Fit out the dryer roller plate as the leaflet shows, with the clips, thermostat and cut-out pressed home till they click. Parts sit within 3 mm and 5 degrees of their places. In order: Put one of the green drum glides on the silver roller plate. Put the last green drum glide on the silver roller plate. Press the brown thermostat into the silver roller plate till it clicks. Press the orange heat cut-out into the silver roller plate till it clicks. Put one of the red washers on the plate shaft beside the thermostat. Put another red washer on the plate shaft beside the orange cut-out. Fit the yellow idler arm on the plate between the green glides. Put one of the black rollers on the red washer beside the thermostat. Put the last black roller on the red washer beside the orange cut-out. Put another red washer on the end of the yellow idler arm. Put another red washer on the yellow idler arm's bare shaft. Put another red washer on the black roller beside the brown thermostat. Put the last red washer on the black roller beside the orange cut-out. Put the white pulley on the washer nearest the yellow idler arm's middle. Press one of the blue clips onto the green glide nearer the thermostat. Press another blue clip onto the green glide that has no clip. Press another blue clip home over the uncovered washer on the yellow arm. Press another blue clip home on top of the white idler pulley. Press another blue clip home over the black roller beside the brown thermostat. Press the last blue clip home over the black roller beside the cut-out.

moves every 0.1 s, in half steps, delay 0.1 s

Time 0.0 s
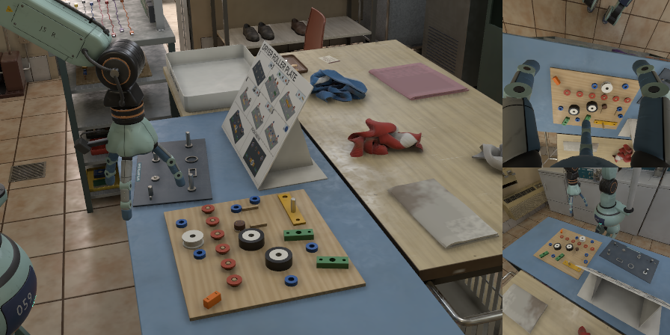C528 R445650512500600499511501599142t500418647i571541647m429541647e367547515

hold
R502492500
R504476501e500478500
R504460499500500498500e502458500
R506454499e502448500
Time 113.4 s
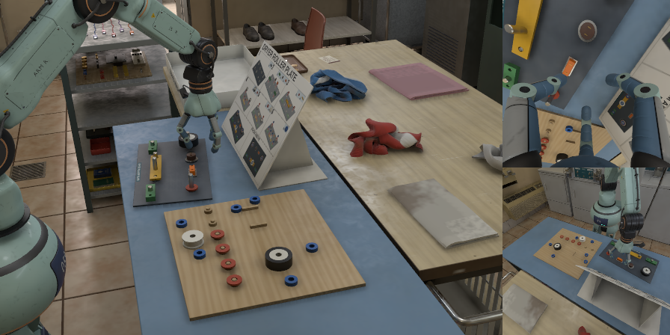C528 R465683628500600501599500514067t500459647i536521647m464521647e416570577

R543500400
R544500398
R543500400
R543500400
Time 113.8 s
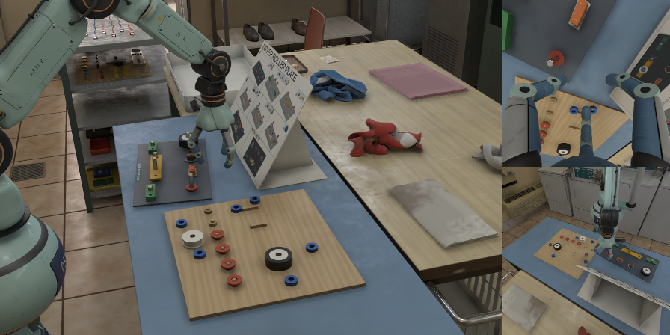C528 R475683606500600501599500515067t500459647i536521647m464521647e420565565

R544500398
R543500400
R543500400
R545500401498498499500
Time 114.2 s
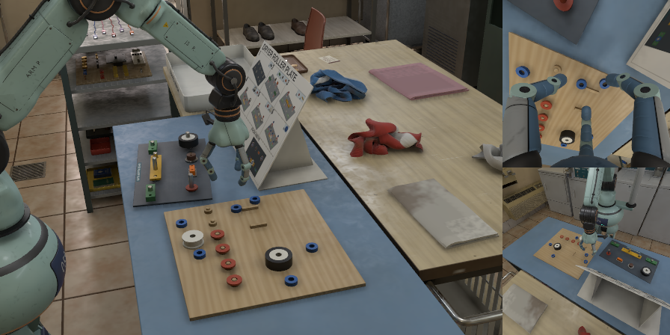C528 R485683583500600500599500515067t500459647i536521647m464521647e424563554

R545500401
R543500400
R543502400
R543504400
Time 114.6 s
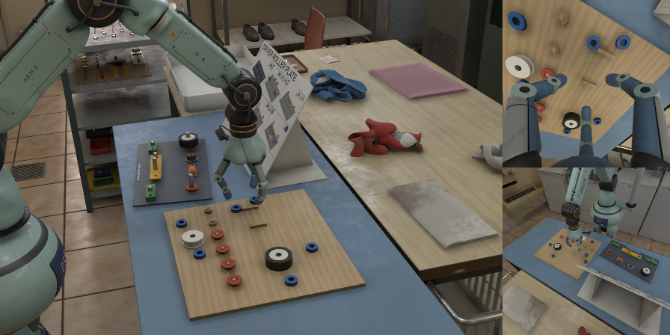C528 R495683558500600500599500516067t500459647i536521647m464521647e430564541

R545506401
R544508403
R542514402
R541520408
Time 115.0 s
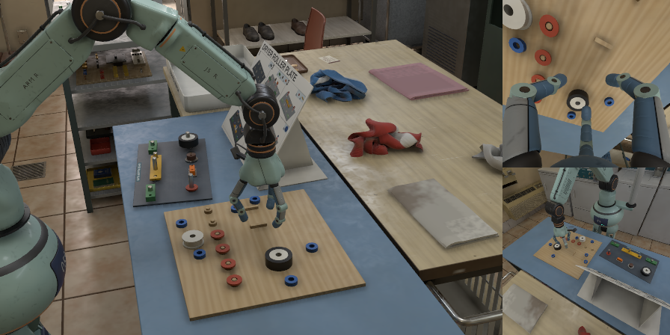C528 R505685536500600500599500516067t500459647i536521647m464521647e436568531

R532526428
R521530450
R512526475
R505522491
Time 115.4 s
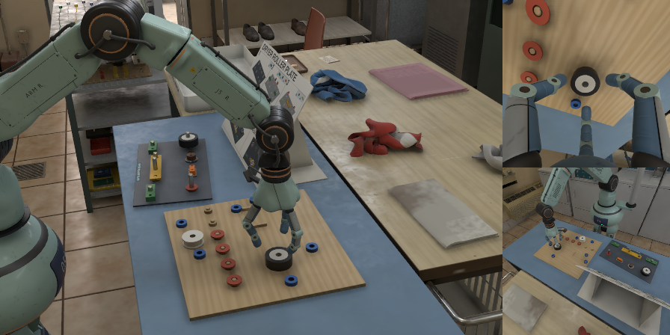C528 R510691524499600500599501516067t500459647i536521647m464521647e441574525

R501514498
R500508500
hold
R500500500500498500500
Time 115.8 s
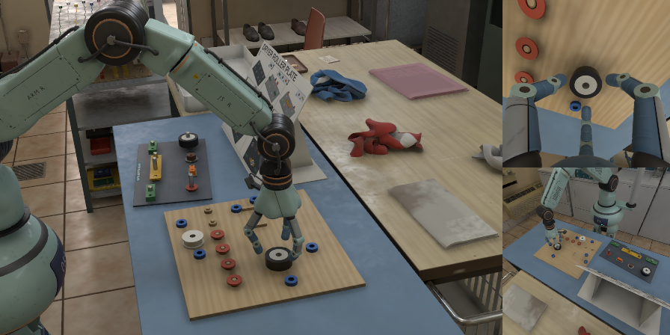C528 R510693524500600500599500516067t500459647i536521647m464521647e442575525

hold
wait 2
R500502500
R497504501
R497506501
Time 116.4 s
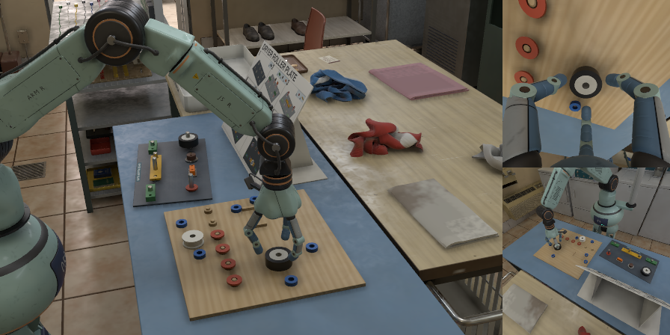C528 R510693524500600500599500517067t500459647i536521647m464521647e442575525

R498506499
R498508499500502500500
R500508500
R500510500
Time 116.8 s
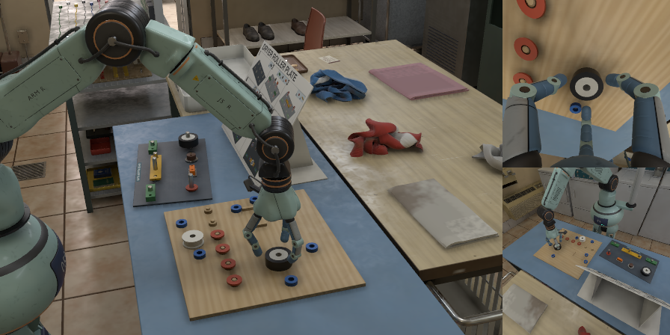C528 R510695524500600500599500516067t500459647i536521647m464521647e442576525

R500510500
R500510500
R500510500
R500510500
